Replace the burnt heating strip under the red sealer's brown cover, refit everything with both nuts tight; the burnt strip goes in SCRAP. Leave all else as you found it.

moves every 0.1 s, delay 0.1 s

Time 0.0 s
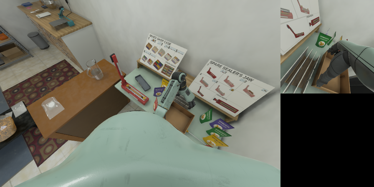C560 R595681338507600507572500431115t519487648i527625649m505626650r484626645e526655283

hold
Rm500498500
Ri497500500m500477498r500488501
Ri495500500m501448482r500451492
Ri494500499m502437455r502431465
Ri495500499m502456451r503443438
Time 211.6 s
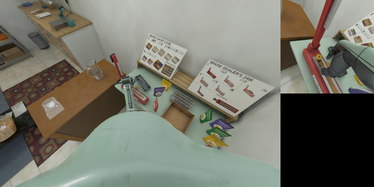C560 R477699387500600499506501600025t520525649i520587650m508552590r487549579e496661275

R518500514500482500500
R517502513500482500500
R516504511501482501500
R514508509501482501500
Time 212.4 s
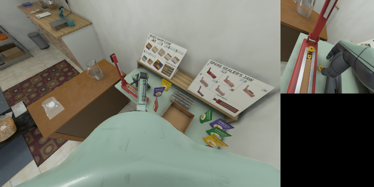C560 R489706396500600500451500587025t520525649i520587650m508552590r487549579e504656288

R504518503500485500500
R503514502501488500500
R502510501501491500500
R501505500
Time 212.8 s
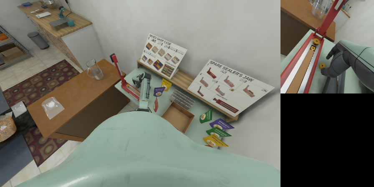C560 R491713398500600500434500575025t520525649i520587650m508552590r487549579e507653293

hold
R500500500
hold
R500501500
R500507500
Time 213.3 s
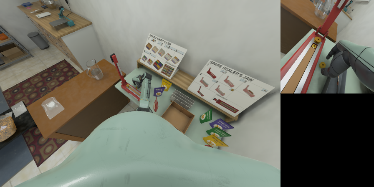C560 R491714398500600500432500574025t520525649i520587650m508552590r487549579e507652293

R500513500
R500512500
R500510500
R500509500500500500500
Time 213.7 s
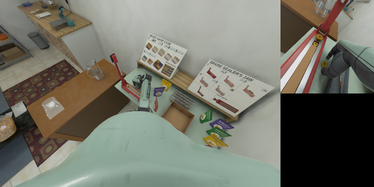C560 R491719398500600500432500573025t520525649i520587650m508552590r487549579e507652294

R500508500
R501504500
hold
R500500500
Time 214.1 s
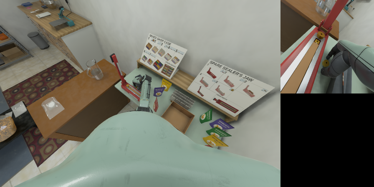C560 R491721398500600500432500573025t520525649i520587650m508552590r487549579e507652294

hold
Rt500502500i500499500
Rt500505500i500496500
R499500499
Rt499505500i500496500
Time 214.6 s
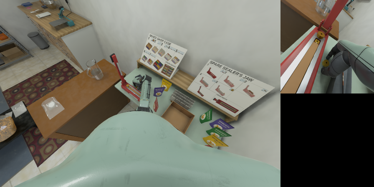C560 R491721398500600500432500573020t520529649i520584650m508552590r487549579e507652294

R500500500t499504500i500496500
Rt500504500i501495500
Rt500504500i500495500
Rt500504500i500495500
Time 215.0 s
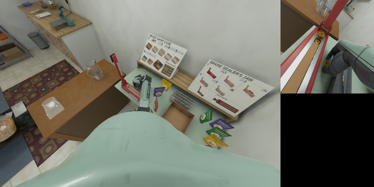C560 R491721398500600500432500573013t519534649i521580650m508552590r487549579e507652294

Rt500504500i500495500
Rt500503499i500497499
Rt501510497i502490497m500500497r500500498
Rt502517495i503483495m500499496r500500496
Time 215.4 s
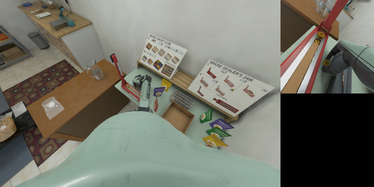C560 R491721398500600500432500573010t519535649i521578650m508552589r487549579e507652294

Rt502518494i503482494m500500496
Rt502518495m500500496r500500497
Ri502482495m500500496r500500497
Rm500500496r500500497
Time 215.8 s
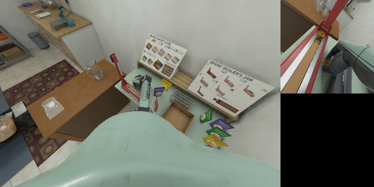C560 R491722398500600500432500573009t519536648i521577650m508552583r487549574e507652294

Rm500500496r500501497
R500499500m500500496r500501497
R500495500
R500488500m500501497r500501497
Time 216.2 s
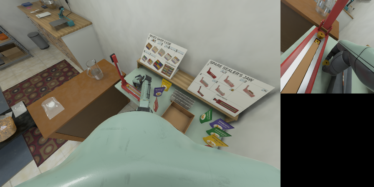C560 R491721398500600500432500574009t519536648i521577650m508552578r487550570e507652294

R501479498500503500500
R502471495500506500500
R503465492500511500500m500501499r500501499
R505464489499515500500
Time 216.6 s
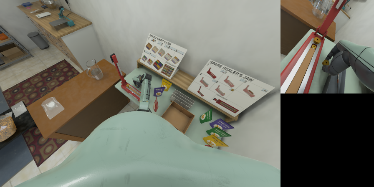C560 R492708396500600501440499580010t519536648i521577650m508554576r487551568e506655289

R507469485499517500500
R510476481499518500500
R512484476499518500500
R514491472500518500500
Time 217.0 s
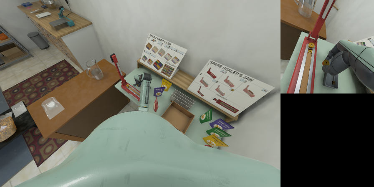C560 R497697387500600500463500593010t519536648i521577650m508554576r487552568e505660278

R516496469500518500500
R517499467499517500500
R517500466499517500500
R517501466499518500500
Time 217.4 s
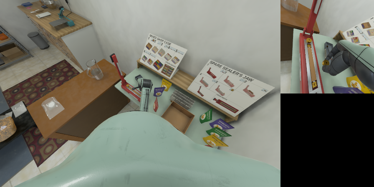C560 R504696373499600501490499599010t519536648i521577650m508554576r487552568e504665262

R518502466499518499500
R518502466499518499500
R516504469499517500500
R514506473499515500500
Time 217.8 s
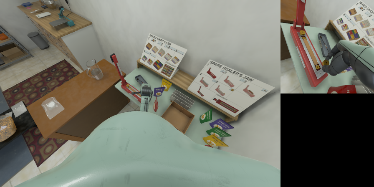C560 R512697359499600501517500599010t519536648i521577650m508554576r487552568e502667247

R511507479499511499500
R508507485499508499500
R504504492500505499500
R501502497
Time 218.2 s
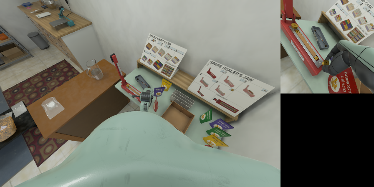C560 R515699352500600500530500595010t519536648i521577650m508554576r487552568e501667240

hold
hold
R496501504
R492502508
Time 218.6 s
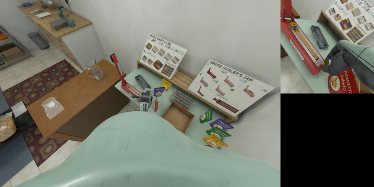C560 R515700352500600500530500595010t519536648i521577650m508554576r487552568e501667240

R492503508
R493504506
R497505503
R499505501
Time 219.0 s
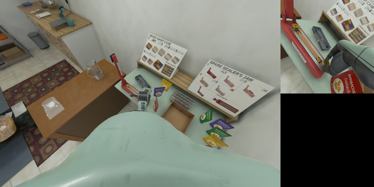C560 R512701355500600500530500595010t519536648i521577650m508554576r487552568e501667242

R500505500
R500505499
R500505499
R500505500
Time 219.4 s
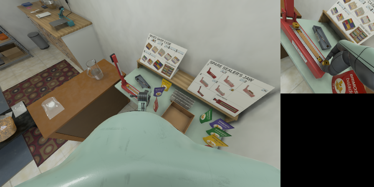C560 R512704355500600500530500595010t519536648i521577650m508554576r487552568e501667241

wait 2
Rt503519494
hold
Rt502514496i502487496
Rt501505499i501495499
Rt500499500i500501500
hold
Ri500501500
